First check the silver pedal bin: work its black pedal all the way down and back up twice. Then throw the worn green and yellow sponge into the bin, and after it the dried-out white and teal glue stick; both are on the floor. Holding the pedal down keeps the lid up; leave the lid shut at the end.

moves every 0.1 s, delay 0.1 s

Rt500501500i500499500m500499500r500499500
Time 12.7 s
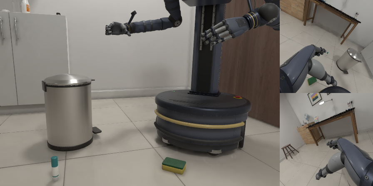C511 R469470544520542412410473467096t515488623i521606624m504606625r487607622l472604602e556444612 L568482465434551556564499577096t515512623i521394624m504394625r487393622l472396602e672458513

R497502502501499502500t500505501i500495501m500495500r500495500l500497502 L496500493
R493505505503498506500i500494501 L490500481
R489508508505497509500t500508501i500493501m500495500r500495500l500497502 L487500475
R486511511507497512500t500507500i500494500m500495500r500495500l500496502 L487500475
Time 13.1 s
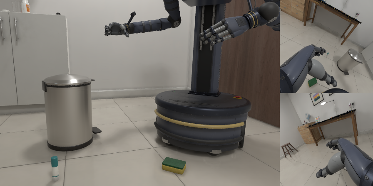C511 R466472546519547414413468463091t515494624i521599625m504601625r488601622l472601604e553445612 L565482458434551556564499576096t515512623i521394624m504394625r487393622l472396602e668460506

R483513514508496514500i500495500m500495500r500495500 L491499483
R482514514509495515500t500505500i500496500m500495500r500495500l500497501 L496499492
R482514514509495516500t500506500i500495500m500495500r500495500
R482514514509496516500t500507500m500495500r500495500
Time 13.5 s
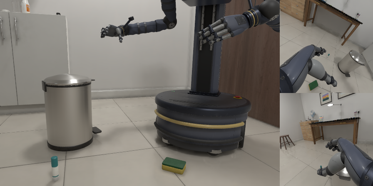C511 R458478552512561422424455453077t515502624i521592626m504595625r488595622l472597606e545447612 L562482454435551556564499576096t515512623i521394624m504394625r487393622l472396602e665462502

R483515514509496516500t500506500i500496500m500495500r500495500l501494503e484507496
R483515514509495515500t500506500i500495500m500495500r500495500l501486504e484507495
R483515514509495515500t500505500i500495500m500495500r500495500
R482515514509495516500t500505500i500495500m500495500r500495500l500493501
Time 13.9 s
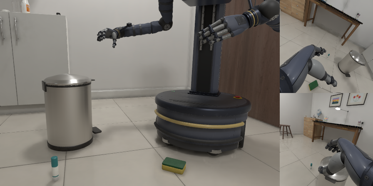C511 R450485559502572431440446441063t515509624i521586625m504588625r488588622l473585610e538450610 L562482454434551556564499577096t515512623i521394624m504394625r487393622l472396602e665462502

R482515514509495516500t500505500i500495500m500495500r500495500l500497500
R483514514509496515500i500495500m500495500r500495500l500497500
R484514514508496515500t500504500i500495500m500495500r500495500l500497500
R484514513508496514500t500504500i500495500m500495500r500495500l500497500
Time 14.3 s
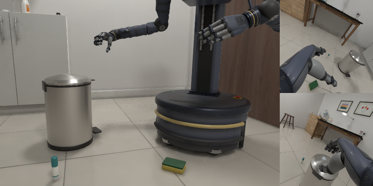C511 R442492565488579440458442431052t515514624i521580625m504582625r488582622l473581610e531451609 L562482454434551556564499577096t515512623i521394624m504394625r487393622l472396602e665462502

R486512511507496512500t500504500i500495500m500495500r500495500l500497500
R489509508506497510500t500503500i500495500m500495500r500495500l500497500
R494506506504498506500t500504500i500495500m500495500r500495500l500497500
Ri500495500m500495500r500495500l500497500
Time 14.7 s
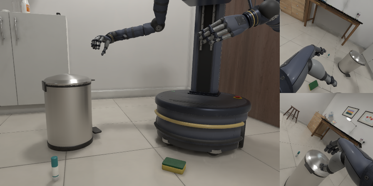C511 R437496569479582446470442424042t515518624i521574625m504576625r488576622l473577610e527452609 L562482454434551556564499577096t515512623i521394624m504394625r487393622l472396602e665462502

Rt500504500i500495500m500495500r500495500l500497500
R500500499t500504500i500495500m500495500r500495500l500497500
Rt500504500i500495500m500495500r500495500l500496500
R500500500t500504500i500495500m500495500r500495500l500496500
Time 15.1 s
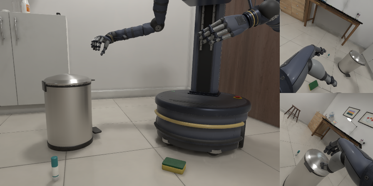C511 R437496569479582446470443424031t515523624i521567626m504570625r488569622l473573610e526452609 L562482454434551556564499577096t515512623i521394624m504394625r487393622l472396602e665462502

Rt500504500i500494500m500495500r500495500l500496500
Rt500504500i500494500m500495500r500495500l500495500
Rt500504500i500494500m500495500r500495500l500495500
Rt500504500i500494500m500495500r500495500l500494500
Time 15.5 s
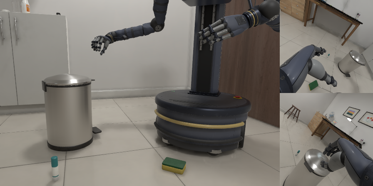C511 R437496569479582446470443424019t515528624i521560626m504563625r488563622l472567610e526452609 L562482454434551556564499577096t515512623i521394624m504394625r487393622l472396602e665462502

Rt500504500i500494500m500495500r500495500l500494500
Rt500504500i500494500m500495500r500495500l500494500
Rt500504500i500494500m500495500r500495500l500494500
Rt499505500m500495500r500495500l500494500
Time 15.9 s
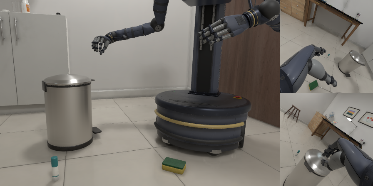C511 R437496569479582446470443424008t516532624i521553626m504557626r488557622l472560610e526452609 L562482454434551556564499577096t515512623i521394624m504394625r487393622l472396602e665462502

R500501500t499505500m500495500r500495500l500494500 L500501500
R500504500t500505500m500495500r500496500l500495500e501506498 L500504500e499505501
R500507500t500505500r500497500e501510498 L500507500e499509501
R500510500t500505500e501512499 L500510500e500511500
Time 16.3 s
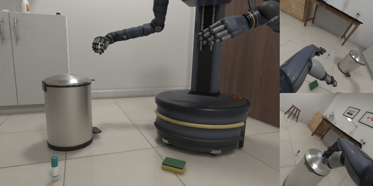C511 R437498569479582447470443424000t515538624i521551626m504551626r488552622l472553610e526454608 L562484454434551556564499577096t515512623i521394624m504394625r487393622l472396602e665463502

R500512500t500505500e501513500 L500513500e500513500
R500516500t501508497i500495498m500498499e501517500 L500517500e500517500
R500519500t502515494i499491496m500496498e501520500 L500519500e500520500
R500522500e500521500 L500522500e500521500
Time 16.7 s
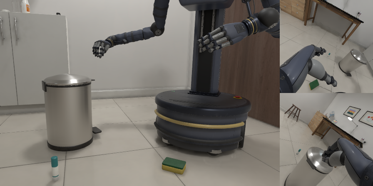C511 R437505569479582447470443424000t515542624i521551626m504550625r488551622l472553610e527461608 L562491454434551556564499577096t515512623i521394624m504394625r487393622l472396602e665470502

R500525500t501510497i499493498m500498499e499522499 L500525500e499521501
R499526500t501502500i500497499m500500499e499522498 L500526500e499521501
R499523500t501501499i500497499m500499500e500521499 L500522500e500521500
R500521500t501501499i500498499m500499500e501521500 L500521500e500521500
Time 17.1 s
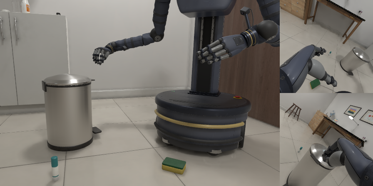C511 R437516569479582446470443424000t514542624i521551626m504550625r488551622l472553610e526471607 L562502454434551556564499577096t515512623i521394624m504394625r487393622l472396602e665480503

R500520500i500497499m500499500e501521501 L500521500e500521500
R500520500e501521501 L500520500e500521500
R500520500e501521500 L500520500e500521500
R500521500e501521500 L500521500e500521500
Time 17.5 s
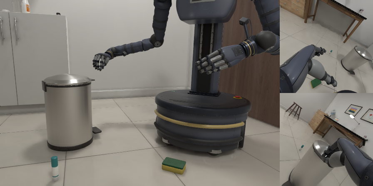C511 R437525569479582447470443424000t515541624i521551626m504549625r488551622l472553610e526480608 L562511454434551556564499577096t515512623i521394624m504394625r487393622l472396602e665489503

R500522500e501521500 L500522500e500521500
R500521500e501521500 L500521500e500521500
R500521500e501521500 L500521500e500521500
R500521500t501503499e501521500 L500520500e500521500
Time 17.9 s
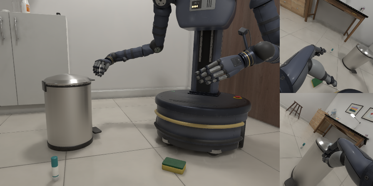C511 R437534569479582447470443424000t515541624i521551626m504549625r488551622l472553610e526489607 L562520454434551556564499577096t515512623i521394624m504394625r487393622l472396602e665498503

R500522500e501521500 L500521500e500521500
R500521500e501521500 L500521500e500521500
R500520500e501521500 L500521500e500521500
R500521500e501521500 L500521500e500521500
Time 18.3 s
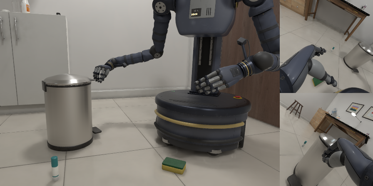C511 R437544569479582446470443424000t515541624i521551626m504549625r488551622l472553610e526498607 L562529454434551556564499577096t515512623i521394624m504394625r487393622l472396602e665507503

R500521500t501504500e501521500 L500521500e500521500
R500520500e501521500 L500520500e500521500
R500521500t501504499e501521500 L500521500e500521500
R500521500t501503499e501521500 L500521500e500521500
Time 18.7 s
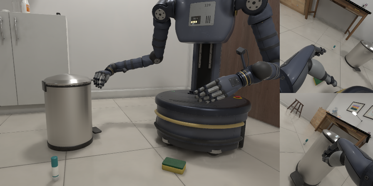C511 R437553569479582447470443424000t515542624i521551626m504549625r488551622l472553610e526507607 L562538454434551556564499577096t515512623i521394624m504394625r487393622l472396602e665516503

R500520500e501521501 L500520500e500521500
R500521500e501521500 L500521500e500521500
R500521500e501521500 L500521500e500521500
R500521500e501521500 L500521500e500521500
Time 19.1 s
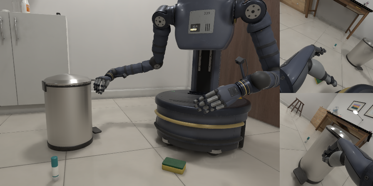C511 R437562569479582446470443424000t515541624i521551626m504549625r488551622l472553610e526517607 L562548454434551556564499577096t515512623i521394624m504394625r487393622l472396602e665526503

R500521500e501521500 L500521500e500521500
R500522500e501521500 L500522500e500521500
R500521500e501521500 L500521500e500521500
R500520500e501521500 L500521500e500521500
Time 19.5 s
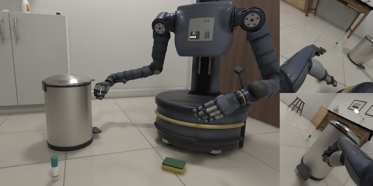C511 R437571569479582446470443424000t515541624i521551626m504549625r488551622l472553610e526526608 L562557454434551556564499577096t515512623i521394624m504394625r487393622l472396602e665535503

R500521500e501521500 L500521500e500521500
R500521500e501521500 L500521500e500521500
R500520500t500502499e501521500 L500520500e500521500
R500521500e501521500 L500521500e500521500
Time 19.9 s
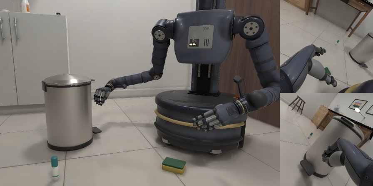C511 R437580569479582446470443424000t515541624i521551626m504549625r488551622l472553610e526535608 L562566454434551556564499577096t515512623i521394624m504394625r487393622l472396602e665544503

R500521500t500503499e500521500 L500521500e500521500
R500521500e500521500 L500521500e500521500
R500521500e500521500 L500521500e500521500
R500520500t501503499e501520501 L500520500e500521500
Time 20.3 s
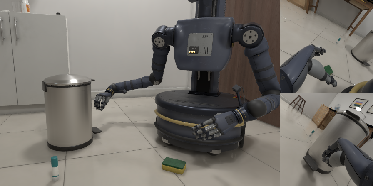C511 R437589569479582446470443424000t514541624i521551626m504549625r488551622l472553610e526544608 L562575454434551556564499577096t515512623i521394624m504394625r487393622l472396602e665553503

R500517500e501520501 L500517500e501520499
R500513500e502518502 L500513500e501519499
R500510500e502513501 L500510500e501514499
R500507500e501507500 L501507500e500507500
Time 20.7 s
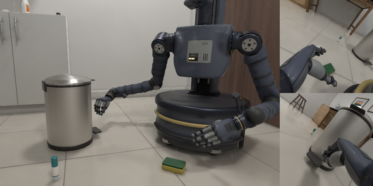C511 R437596569479582447470443424000t515541624i521551626m504549625r488551622l472553610e527552608 L562581454434551556564499577096t515512623i521394624m504394625r487393622l472396602e665561502

Re500503499 L500504500e500503500
L500502500
hold
hold
R499501499
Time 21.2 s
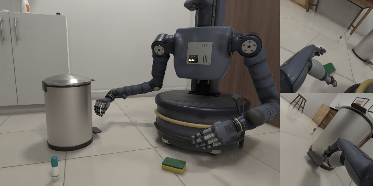C511 R437596569479582446470443424000t515541624i521551626m504549625r488551622l472553610e527552608 L562582454434551556564499577096t515512623i521394624m504394625r487393622l472396602e665562502

R494504492
R489508485
R485514479500501501500
R484519477
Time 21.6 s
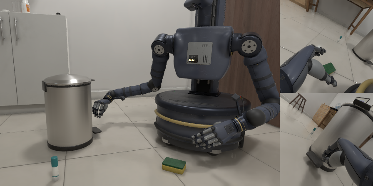C511 R433600563479582446470442424000t515541624i521551626m504549625r488551622l472553610e523554605 L562582454434551556564499577096t515512623i521394624m504394625r487393622l472396602e665562502

R488522482
R493524490
R498523496
R499519499
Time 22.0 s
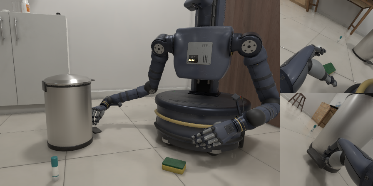C511 R429610558478582446469442424000t515541624i521551626m504549625r488551622l472553610e517557599 L562582454434551556564499577096t515512623i521394624m504394625r487393622l472396602e665562502

R500517500
R501518500t501508497i499493497m500498498
R502522500t502519491i498484493m501494496
R502526499t503522488i497476489m501490495r500496500l500496500
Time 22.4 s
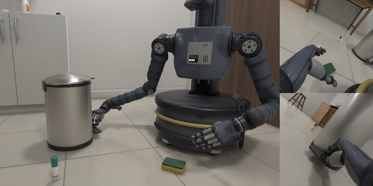C511 R429614558477581446470441425000t515549621i521554627m504551624r488551622l472553610e514558597 L562582454434550556564499577096t515512623i521394624m504394625r487393622l472396602e665562502

R502526499t503516492i498479491m501491497
R503525500t502510495i498482493m500493499
R503520500t502505498i498486495m500494500
Rt502500500i500489496m500496500
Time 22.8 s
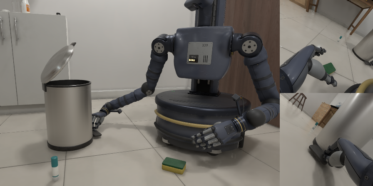C511 R429619558477581446471441425000t514547622i520553626m504550625r488547622l472549610e512559595 L562582454434550556564499577096t515512623i521394624m504394625r487393622l472396602e665562502

Rt502500501
R502509500t502501500i500491497
hold
R502508500
R502501500
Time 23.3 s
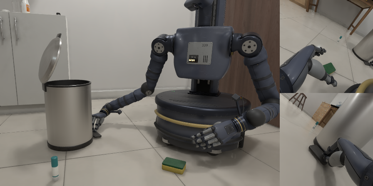C511 R429619558477581446471441425000t514546622i522551626m504550625r488547622l472549610e512558595 L562582454434550556564499577096t515512623i521394624m504394625r487393622l472396602e665562502

R503493500e508500503
R502485500e510499505
R500480500i498496498m500500499r500504500l500504500e509498507
R500481500t501504499i498495498e507497507
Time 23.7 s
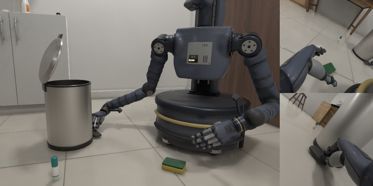C511 R429615558478582447470442424000t515544623i522551626m504548625r488547622l472549610e515558597 L562582454434551556564499577096t515512623i521394624m504394625r487393622l472396602e665562502

R500483500t501506498i498494497m500499499e506497507
R500486500t502508497i499493497e504498506
R500490500t502509497e503498504
R500493500t502507498i500494498e502499502
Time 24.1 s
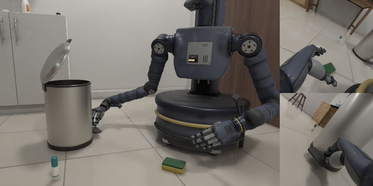C511 R429608558478582447470443424000t514544623i521550625m504549624r488551622l472553610e518557600 L562582454434551556564499577096t515512623i521394624m504394625r487393622l472396602e665562502

Rt501500500i500498499m500501500
R500502500t501499500i500499500
R500506500t501499500
R500511500t501500499
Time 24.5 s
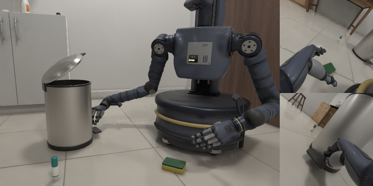C511 R429608558478582447469442424000t514543623i522551626m504550625r488551622l472553610e518557600 L562582454434551556564499577096t515512623i521394624m504394625r487393622l472396602e665562502

R500515500
R500517499
R500517500
R501521500t501510496i499490496m501495498
